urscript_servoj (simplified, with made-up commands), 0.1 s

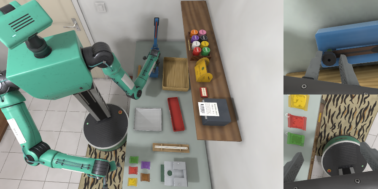R joints 50 3 -66 75 46 -96 61, 569 75 196, 0 0 -100, 0 -100 0, 110. L joints 13 16 129 97 -20 -101 93, -111 659 95, 1 1 -100, -73 69 0, 33. Torso joints 866. Base. Camera 678 285 1229, -45 13 -88, 35 94 -4
right: servoj([0.8706, 0.0462, -1.1516, 1.3032, 0.7997, -1.6702, 1.0593])
right: rq_move(0)
left: servoj([0.2183, 0.2868, 2.2431, 1.6906, -0.3427, -1.7580, 1.6274])
left: rq_move(178)
set_torso([0.866])
set_base([0.000, 0.000, 0.0000])

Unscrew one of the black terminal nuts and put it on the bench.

right: servoj([0.8704, 0.0468, -1.1515, 1.3048, 0.7995, -1.6708, 1.0603])
left: servoj([0.1353, 0.2305, 2.1653, 1.6869, -0.2434, -1.7891, 1.3583])
set_base([0.000, 0.000, -0.0005])
